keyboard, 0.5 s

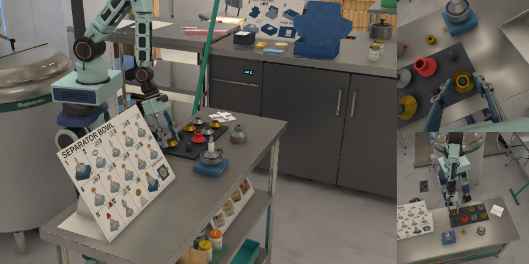R -120 820 1739, 35 90 -26, -59 -1 -81, 58. Base. Camera 864, 0 41 91, 100 0 0

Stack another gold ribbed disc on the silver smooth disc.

> d6 r55 s6 x7
